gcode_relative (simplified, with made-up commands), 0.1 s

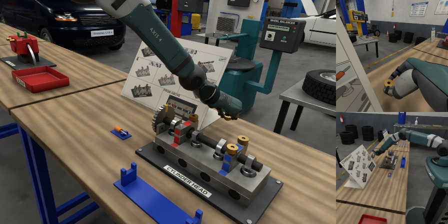R 701 -459 906, 57 14 -81, 24 -97 0, 9, tips 15 30 124, 16 63 126, 6 44 64. Base. Camera -38 -678 1279, 76 48 -45, 56 -82 7

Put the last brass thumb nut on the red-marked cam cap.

G91 G1 X-7.5 Y-0.4 Z11.8 A0.0 B0.0 C-0.2 S0.0
